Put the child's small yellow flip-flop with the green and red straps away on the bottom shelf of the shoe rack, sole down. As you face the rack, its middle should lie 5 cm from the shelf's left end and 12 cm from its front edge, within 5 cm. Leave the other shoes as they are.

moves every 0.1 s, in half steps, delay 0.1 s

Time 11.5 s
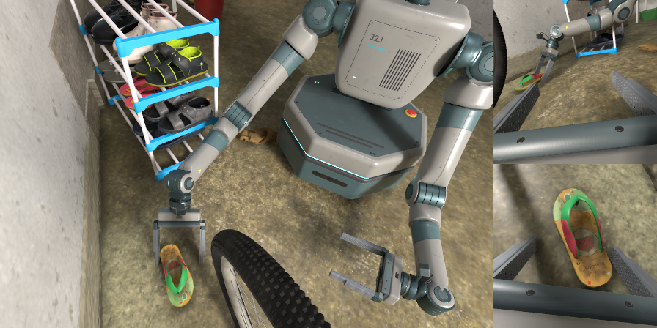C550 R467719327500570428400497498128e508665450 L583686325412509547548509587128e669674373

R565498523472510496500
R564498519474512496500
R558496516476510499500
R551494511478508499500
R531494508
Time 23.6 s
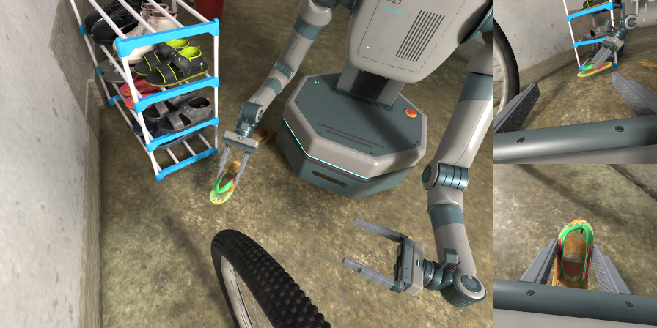C550 R499695398471564429407500537057e560650523 L583661325412509547548509587128e668649373

R532486632511510495497e584456579
R532486632513510496500
R530484631513510494500
R528484631511510493500e568436576
R528482633511512493500e582436564
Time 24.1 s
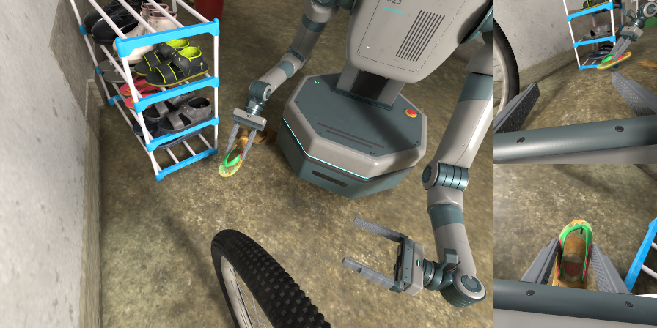C550 R506691430469572438410500545056e575638541 L583661325412509547548509587128e668649373

R526482633511512495500e605442543
R517480634511514495500e609446528
R509482635509514495500e602450519
R493480632507518495500e583452516
R474480628505520497500e563464509
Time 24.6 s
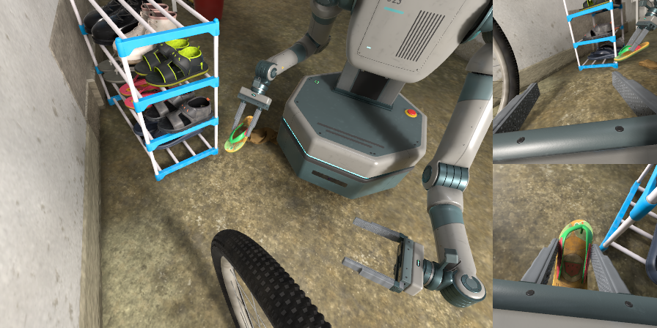C550 R510688459467578447416500554056e597626549 L583661325412509547548509587128e668649373

R442478613502522500500e527478508
R416482593497522504500
R391486553491522509500
R381494513486520514500
R394500481484514516500
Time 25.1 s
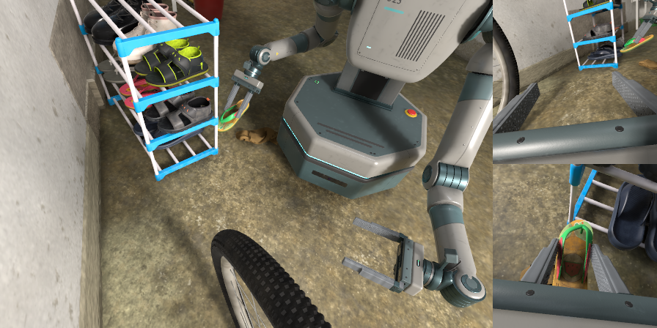C550 R491684476456575450425501566056e595625550 L583661325412509548548509587128e668649373

R420506468488508514500
R455504475493504509500
R480502487
hold
hold
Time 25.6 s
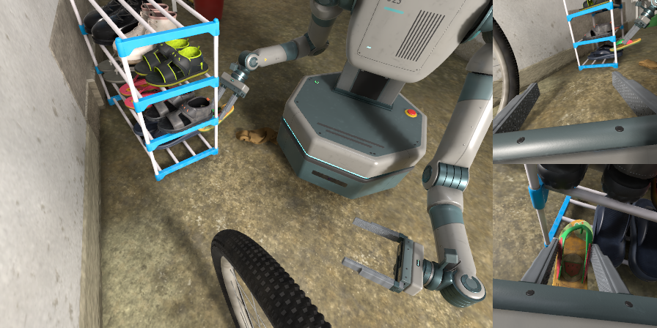C550 R481685472450569447427500569056e590631546 L583661325412509548548509587128e668649373

hold
R484510482495502505500
R465522463491502509500
R444536440486504512500
R431544428486504514500
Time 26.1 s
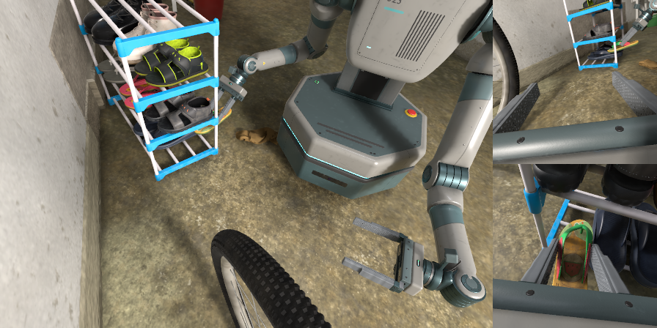C550 R476689467447564445428500570056e587636541 L583661325412509547548509587128e668649373

R426552423488506514500e444556440
R426556425490504513500e430546452
R434554436491504509500e433534462
R445548448493504507500e437524473
R457540462e449518477
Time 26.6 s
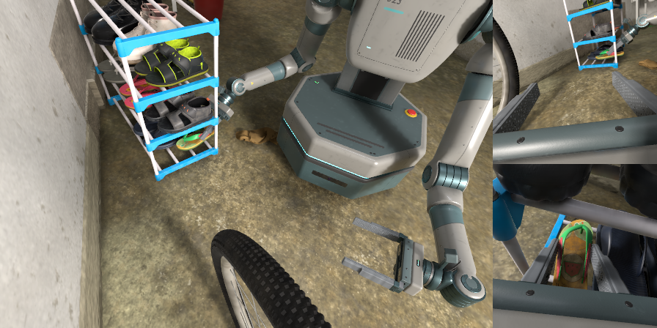C550 R460701450439554442431500572056e574645531 L583661325412509548548509587128e668649373

R466532471497502504500e460514480
R478520481
hold
hold
hold
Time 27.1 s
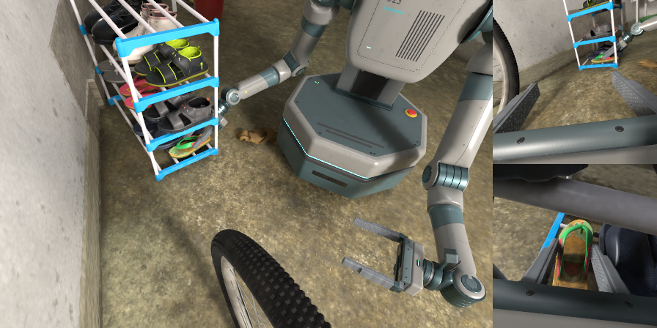C550 R456705447438553442431500573056e568647528 L583661325412509547548509587128e669649373

R502498500500500500514
hold
hold
hold
R502496502
R514486514
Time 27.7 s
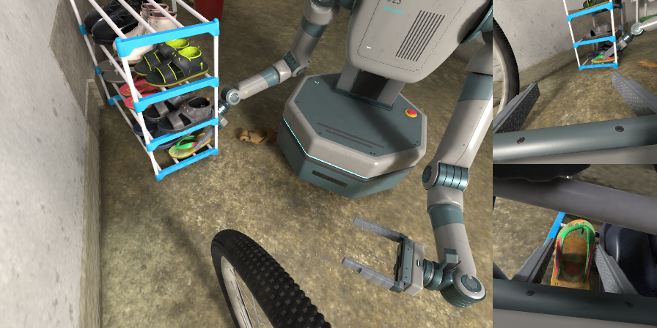C550 R456705447439553442431500573070e569647528 L583661325412509547548509587128e669649373

R530472531
R548456549
R558444561500498500500
R563436570500494498500
R562434573503492496500
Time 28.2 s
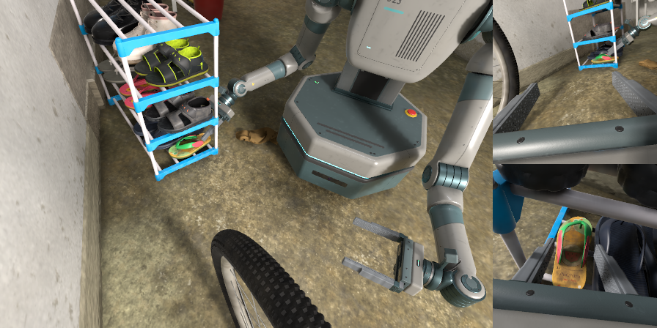C550 R466696457439554441430500572070e578640538 L583661325412509548548509587128e668649373

R554432574505490497500
R548434573505488495500
R537444564505488495500
R525456550505488495500e479412580
R514474528e481444550
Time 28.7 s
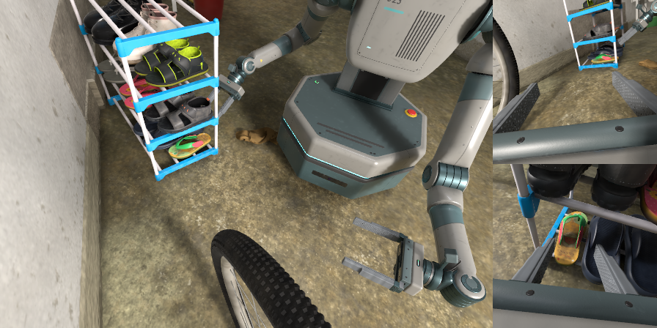C550 R476683473447559439424500566070e580620558 L583661325412509547548509587128e668649373

Re486470526
hold
hold
hold
hold
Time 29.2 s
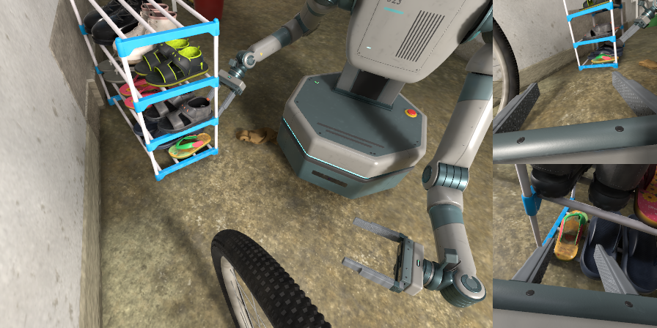C550 R476682474448559439424500565070e578617562 L583661325412509548548509587128e668649373

hold
hold
hold
hold
hold
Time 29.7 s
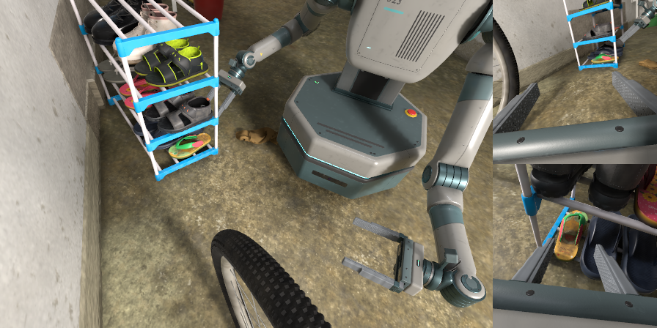C550 R476682474448559439424500565070e578617562 L583661325412509548548509587128e668649373

done
